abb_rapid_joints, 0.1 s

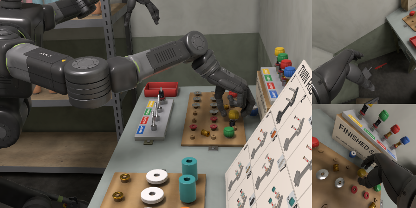R joints 91 48 -80 83 -127 68 -125, 664 -314 39, 3 -1 -100, 97 -25 4, 37, tips 15 21 124, 24 73 125, 6 73 125, -10 40 66, -21 39 60. L joints 96 61 -55 123 73 -98 55, 468 252 196, 0 0 -100, -100 0 0, 96, tips 15 12 123, 21 -106 124, 4 -106 125, -13 -107 122, -28 -104 102. Torso joints 178. Base. Camera 363 -1309 508, 8 92 -39, 99 -12 -7
T_ROB_R: MoveAbsJ [91.3,48.1,-80.1,83.3,-127.2,68.3,-125.5], vmax, fine, tool0;
T_ROB_R: g_MoveTo 36.8;
T_ROB_R: Set_thumb [14.6,21.2,124.4];
T_ROB_R: Set_index [24.0,72.8,125.2];
T_ROB_R: Set_middle [5.8,73.1,125.3];
T_ROB_R: Set_ring [-9.8,39.9,66.0];
T_ROB_R: Set_little [-21.0,38.8,59.6];
T_ROB_L: MoveAbsJ [95.7,60.7,-54.8,122.6,73.1,-98.3,54.7], vmax, fine, tool0;
T_ROB_L: g_MoveTo 96.0;
T_ROB_L: Set_thumb [15.1,12.0,123.1];
T_ROB_L: Set_index [21.1,-105.7,124.2];
T_ROB_L: Set_middle [4.0,-106.2,125.3];
T_ROB_L: Set_ring [-12.5,-106.9,121.5];
T_ROB_L: Set_little [-28.1,-104.4,102.2];
Set_torso [178.2];
Set_base [0.0,0.0,0.0];

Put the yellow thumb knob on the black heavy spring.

T_ROB_R: MoveAbsJ [91.4,48.0,-80.1,83.2,-127.2,68.3,-125.4], vmax, fine, tool0;
T_ROB_R: g_MoveTo 36.7;
T_ROB_R: Set_thumb [14.7,22.6,124.4];
T_ROB_R: Set_index [24.0,72.2,125.1];
T_ROB_R: Set_middle [6.3,71.6,125.2];
T_ROB_R: Set_ring [-9.8,40.0,66.0];
T_ROB_R: Set_little [-20.7,38.7,59.7];
Set_base [-0.1,-0.1,0.0];
